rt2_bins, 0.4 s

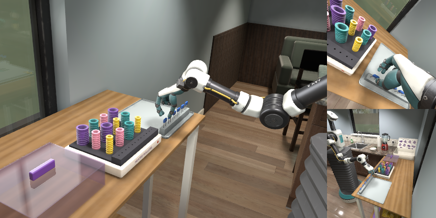R 574 -451 95, 0 0 -100, 94 -35 0, 20, tips 15 29 125, 23 64 125, 6 64 125, -10 40 66, -21 39 59. Base. Camera 492 659 601, 8 -91 -40, -99 -12 7

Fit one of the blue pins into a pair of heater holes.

0 127 128 117 128 128 128 220 128 133 128 128 124 128 128 123 128 128 128 128 128 128 128 128 128 128
